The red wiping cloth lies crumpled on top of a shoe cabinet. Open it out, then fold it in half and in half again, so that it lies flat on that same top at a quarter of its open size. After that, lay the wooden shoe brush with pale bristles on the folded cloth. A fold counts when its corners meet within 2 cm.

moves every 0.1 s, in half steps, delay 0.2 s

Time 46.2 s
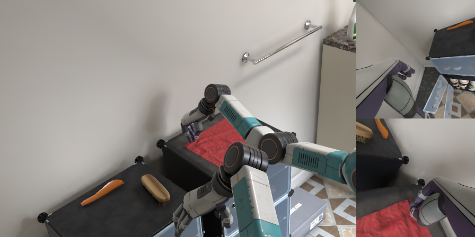C533 R485754612500600500403500523000t515544619i521553621m504552621r487549619l472551606e552723543 L490702448500600500600500494093t515510622i521397619m504395623r487394619l472398598e525672366

Rl500502500
R500498500500502500500t502509497r500503500l500503501
R497500499501512502500t501502499i500499500m500504501r500506501l499506501
R495502498502522504500t500489502i501510502m500513502r500512501l499511501
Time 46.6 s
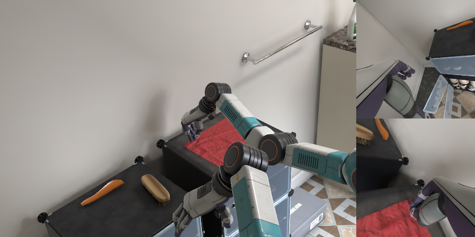C533 R485754612500600500403500523000t515544619i520553621m504552621r487551619l472553607e552723543 L490702448500600500600500494093t515510622i521397619m504395623r487394619l472398598e525672366

R493502499502526504500t500482502i501514502m500518502r500516501l500513501
R494500501499524503500t500483502i501515502m500513501r500510499
R497500499t500490501i500508501r500508499l501508500
R499502498m500502499
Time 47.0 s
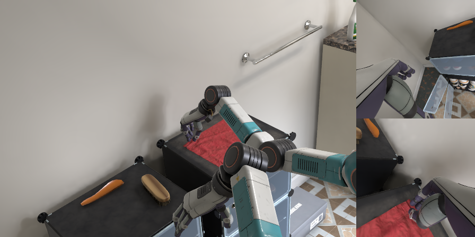C533 R483754611498600501408498538018t515532622i521564623m504566623r487565621l472565608e551729540 L490702448500600500600500494093t515510622i521397619m504395623r487394619l472398598e525672366

R500512500l500504500
R500522500
R502526499
R502522499
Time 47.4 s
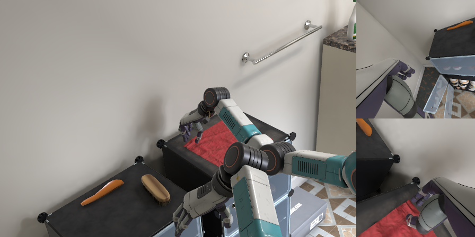C533 R483756612498600500409498541029t515525622i521569624m504570623r487570620l472571608e551730539 L490702448500600500600500494093t515510622i521397619m504395623r487394619l472398598e525672366

R500512500
hold
hold
hold
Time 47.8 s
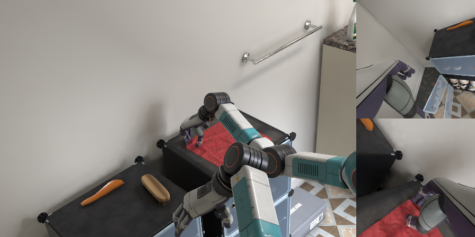C533 R483760611498600500409498541029t515525622i521569624m504570623r487570620l472572608e551732539 L490702448500600500600500494093t515510622i521397619m504395623r487394619l472398598e525672366

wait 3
R500502500
R500504500
Rt500503500i500494499m500499500r500497500l501502500
Rt500506500m500496500r500494500l501499500
R500506500
Rt500505500m500496500r500496500
Rt500501499i500501500m500501500r500497500l500498500
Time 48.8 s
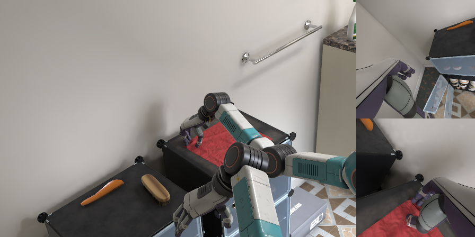C533 R483760611498600500409498541022t515529622i521564623m504567623r487566620l473572608e551732539 L490702448500600500600500494093t515510622i521397619m504395623r487394619l472398598e525672366

Rt501506498i500497500m500499500r500496500l500494500
R500504500t502512496i500494499m500498499l500492500
Rt502513496i499492498m500496499
R502504499r500499500l500496500
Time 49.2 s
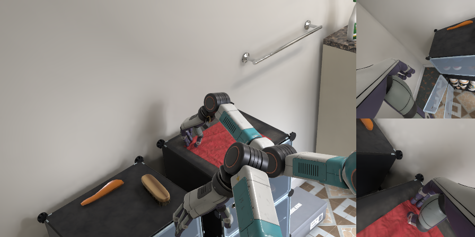C533 R483760611498600500409498541015t515533621i521563623m504566622r487562620l473567608e551732539 L490702448500600500600500494093t515510622i521397619m504395623r487394619l472398598e525672366

R502504499m500498500r500499500l500498500
Rm500499500l500498500
R500506500r500499500
Rt500501500r500499500
